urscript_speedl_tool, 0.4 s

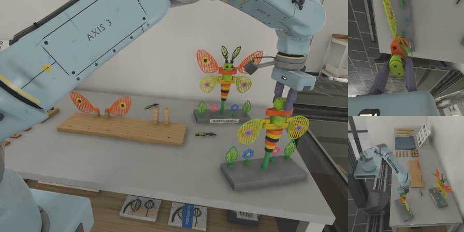R 287 222 556, 0 100 1, -23 0 97, 35. Base. Camera 464, 2 45 89, 100 -4 0

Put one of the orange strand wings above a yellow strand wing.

speedl(in_tool([0.000, 0.003, -0.075, 0.00, 0.00, 0.00]), a=5)
rq_move(132)
set_base([0.000, 0.000, 0.000])
